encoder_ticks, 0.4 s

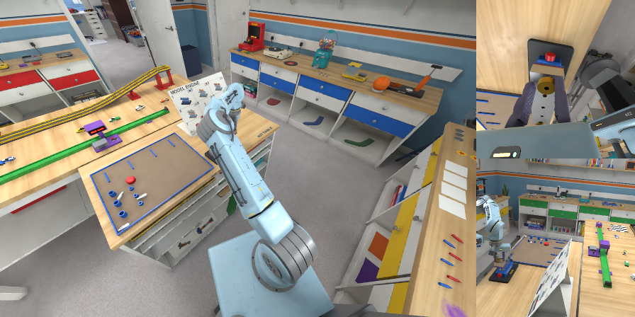R joints -17 65 -61 63 26 94 157, 709 -85 141, 0 0 -100, -65 -76 0, 33. Torso joints 470. Base. Camera 13 157 696, 62 -24 -75, -35 -93 0
1855,2788,1354,2763,2342,3116,3829,33,470,0,0,2048

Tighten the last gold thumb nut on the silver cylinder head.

1904,2760,1465,2726,2262,3075,3495,33,470,0,0,2048
